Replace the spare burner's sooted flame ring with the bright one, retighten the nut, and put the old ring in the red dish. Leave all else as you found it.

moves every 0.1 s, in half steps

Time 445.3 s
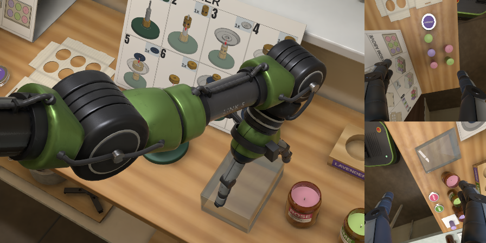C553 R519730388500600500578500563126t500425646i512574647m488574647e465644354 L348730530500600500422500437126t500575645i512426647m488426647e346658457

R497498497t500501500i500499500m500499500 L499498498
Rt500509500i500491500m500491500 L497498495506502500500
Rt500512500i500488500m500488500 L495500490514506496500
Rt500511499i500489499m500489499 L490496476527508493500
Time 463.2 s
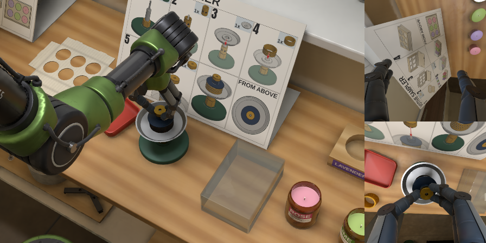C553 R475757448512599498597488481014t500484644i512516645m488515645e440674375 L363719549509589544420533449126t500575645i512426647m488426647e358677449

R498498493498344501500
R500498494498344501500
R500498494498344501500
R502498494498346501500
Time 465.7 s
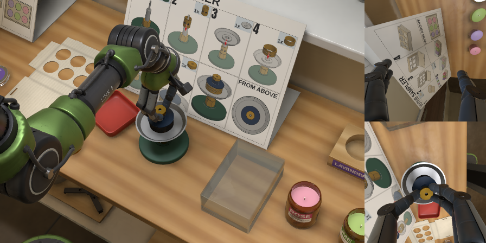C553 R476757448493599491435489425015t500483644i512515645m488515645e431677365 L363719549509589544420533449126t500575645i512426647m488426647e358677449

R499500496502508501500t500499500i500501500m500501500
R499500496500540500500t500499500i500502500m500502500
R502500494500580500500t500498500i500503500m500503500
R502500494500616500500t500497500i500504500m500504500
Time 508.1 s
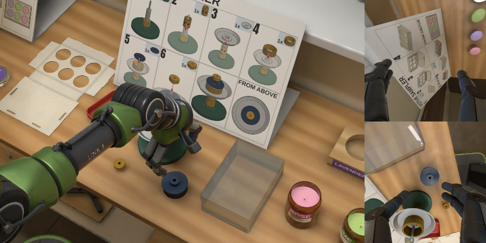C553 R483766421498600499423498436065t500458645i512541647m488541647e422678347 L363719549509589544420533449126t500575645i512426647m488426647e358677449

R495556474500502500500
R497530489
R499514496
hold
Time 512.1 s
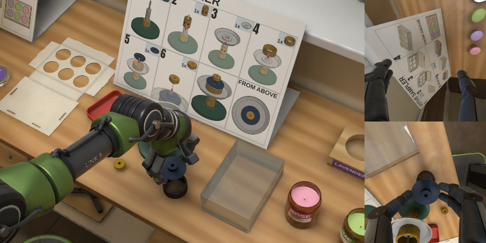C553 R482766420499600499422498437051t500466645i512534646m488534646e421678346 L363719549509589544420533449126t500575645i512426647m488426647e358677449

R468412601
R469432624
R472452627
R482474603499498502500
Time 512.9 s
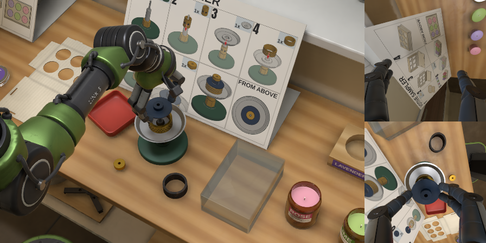C553 R475753448498600498422497437051t500466645i512534646m488534646e429678360 L363719549509589544420533449126t500575645i512426647m488426647e358677449

hold
hold
hold
hold
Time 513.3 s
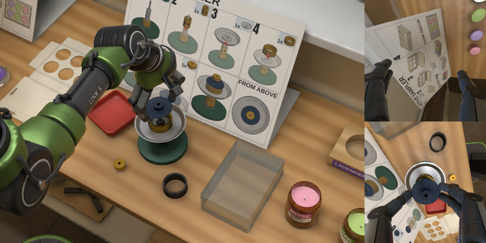C553 R475753448498600498422497437051t500466645i512534646m488534646e429678360 L363719549509589544420533449126t500575645i512426647m488426647e358677449

R499504498t500507499i500494500m500495500
R499508498t500510498i500492499m500493499
R497514497m500492499
R499516498t500510498i500491499
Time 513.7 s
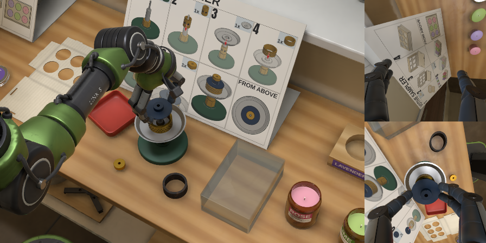C553 R475754448498600498422497437050t500466645i512534647m488534647e429678361 L363719549509589544420533449126t500575645i512426647m488426647e358677449

R499516498
R501516498
R499516498
R499516498
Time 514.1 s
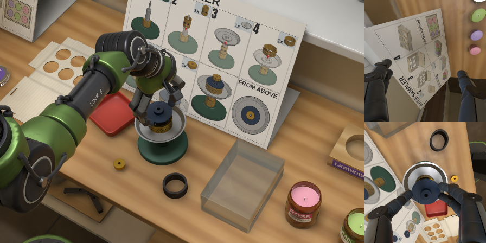C553 R475757448498600498422497437050t500466645i512534647m488533647e429678361 L363719549509589544420533449126t500575645i512426647m488426647e358677449

R499516496
R501514498
R501512498
R501512498
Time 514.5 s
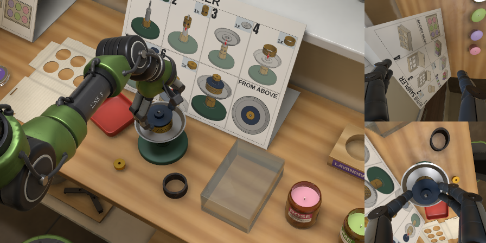C553 R475760448498600498422497437050t500467645i512534647m488533647e430677362 L363719549509589544420533449126t500575645i512426647m488426647e358677449

R501508498
R499506498
hold
R499502498t500507499i500493499m500494499
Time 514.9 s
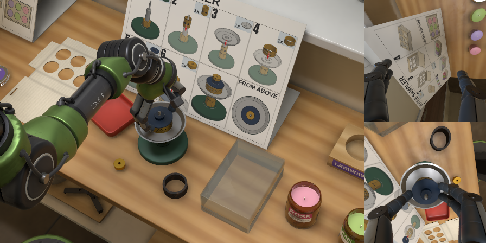C553 R475762448498600498422497437050t500467645i512534647m488533647e430677362 L363719549509589544420533449126t500575645i512426647m488426647e358677449

Rt500502500i500498500m500498500
Rt500499500i500501500m500501500
Rt500498500i500502500m500502500
Rt500497500i500503500m500503500
Rt500496500i500504500m500504500
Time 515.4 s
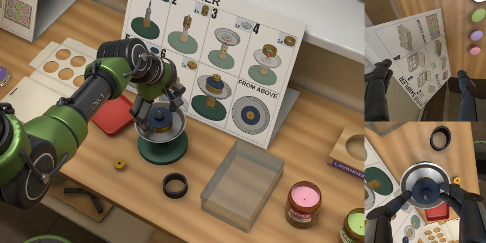C553 R475762448498600498422497437056t500463645i512537647m488536647e430677363 L363719549509589544420533449126t500575645i512426647m488426647e358677449

Rt500496500m500504500
hold
hold
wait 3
R499484498
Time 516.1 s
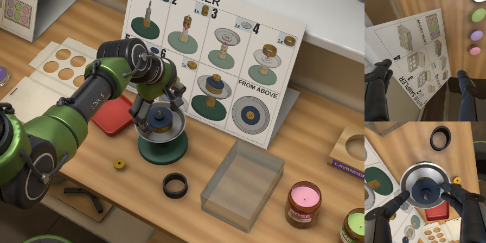C553 R475762448498600498422497437062t500460645i512539647m488539647e430677363 L363719549509589544420533449126t500575645i512426647m488426647e358677449

R499468498
R497442495500506500500
R497428489500514500500t500504501i500496500m500496500
R489438474500538500500t500512501i500488500m500488500
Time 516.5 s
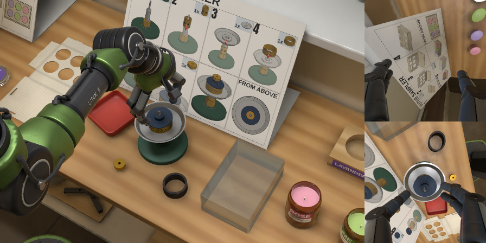C553 R475753447498600499420498441058t500462646i512537647m488537647e429678360 L363719549509589544420533449126t500575645i512426647m488426647e358677449

R479462458500564500500t500512500i500488500m500488500
R470488447498584499500t500503499i500497499m500498499
R461504442498594499500t500506498i500494499m500495499
R452520446498598501500t500502500i500498500m500499500
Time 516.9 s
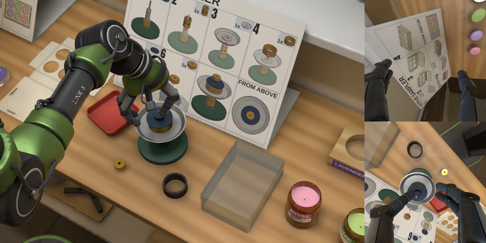C553 R470750439497600499401497483039t500472645i512528646m488529646e427678356 L363719549509589544420533449126t500575645i512426647m488426647e358677449

R442532449499600504500t500506500i500495500m500495500
R437546460500598506500t500507499i500494499m500494499
R436556470500598506500t500501500i500499500m500499500
R438566484502598507500t500497501
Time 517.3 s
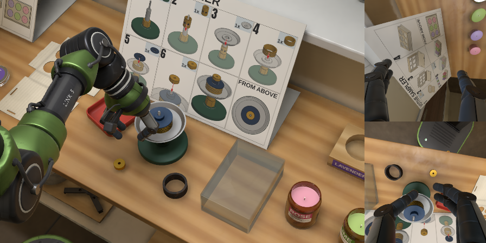C553 R459758433495600502408494539031t500476645i512524646m488525646e427678357 L363719549509589544420533449126t500575645i512426647m488426647e358677449

R446572492502596507500i500503501
R456580499505588506500
R468586501505576506500i500501500
R479578500503552503500
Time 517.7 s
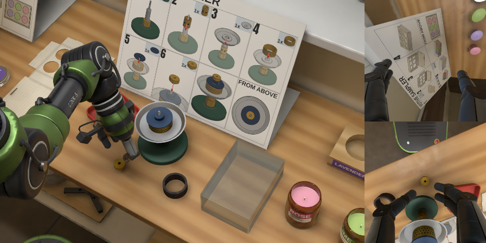C553 R452772433494600508438490578035t500473646i512526647m488526646e428677365 L363719549509589544420533449126t500575645i512426647m488426647e358677449

R490560499501528502500
R496534499
hold
R499504498500502500500
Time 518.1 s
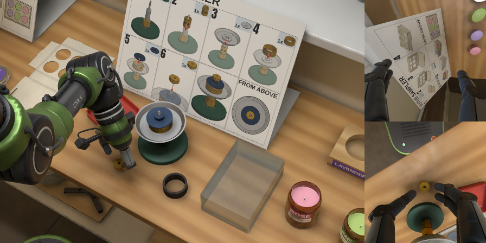C553 R451778433494599508444490582035t500473646i512526647m488526646e429676370 L363719549509589544420533449126t500575645i512426647m488426647e358677449

hold
hold
R501498498
R501502498
R499512496
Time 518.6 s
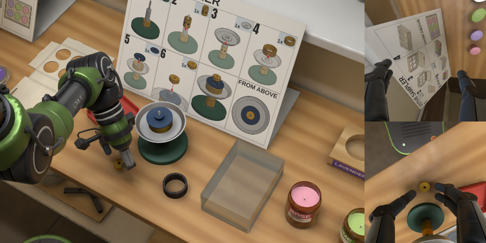C553 R451778433494600508445490583035t500473646i512526647m488526646e429676371 L363719549509589544420533449126t500575645i512426647m488426647e358677449

R499520496
R497526495
R499524498
R499522498
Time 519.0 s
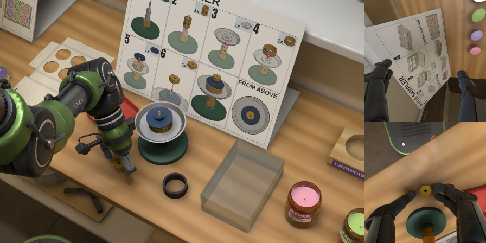C553 R451782433494600508445490583035t500473646i512526647m488526646e430676373 L363719549509589544420533449126t500575645i512426647m488426647e358677449

R499518498
R501514498
R501508498
hold
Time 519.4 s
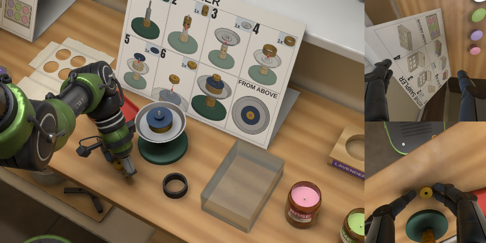C553 R451784432494600508445490583035t500474645i512526647m488526646e430675375 L363719549509589544420533449126t500575645i512426647m488426647e358677449

Rt500499500
hold
Rt500508500i500492500m500492500
Rt500501500i500499500m500500501
Rt500505499i500496499m500497499
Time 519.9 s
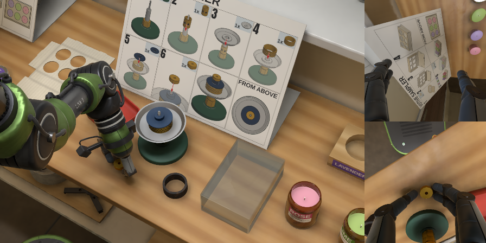C553 R451785432495600508445491583028t500477645i512522647m488523647e430675376 L363719549509589544420533449126t500575645i512426647m488426647e358677449

Rt500510497i500492498m500493498
Rt500513496i500489497m500489497
hold
Rt500508498i500492498m500493499
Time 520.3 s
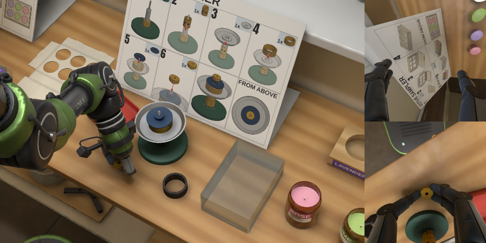C553 R451785433494600508445490583017t500483643i512517645m488518645e430675376 L363719549509589544420533449126t500575645i512426647m488426647e358677449

hold
R499496498m500493498
R499490498t500509497i500492498
R499482498m500492498
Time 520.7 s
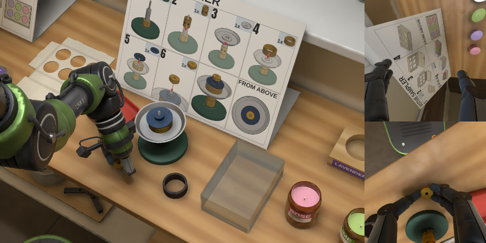C553 R451785432494600508445490583016t500484644i512517646m488518646e430675375 L363719549509589544420533449126t500575645i512426647m488426647e358677449

R501474498
R501470498
R501472498
R499480496
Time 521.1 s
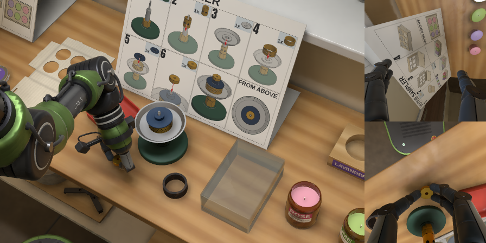C553 R451780432494600508445490583016t500484644i512517646m488517646e430676371 L363719549509589544420533449126t500575645i512426647m488426647e358677449

hold
hold
hold
R501488498
